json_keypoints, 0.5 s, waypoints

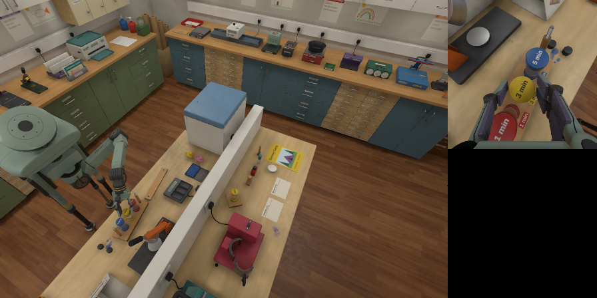R 643 -15 116, 33 -42 -84, -79 -62 0, 54. Base. Camera 1416 -236 1384, -30 56 -77, 88 48 1
{"arm": {"points": [603.8, 36.3, 217.1, 672.6, 8.4, 115.7, 614.1, -37.6, 116.0]}, "base": [0.0, 0.0, 0.000]}

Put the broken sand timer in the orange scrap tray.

{"arm": {"points": [603.7, 36.3, 216.9, 665.4, 2.9, 115.6, 621.1, -32.0, 115.8]}, "base": [-0.5, -0.4, 0.000]}
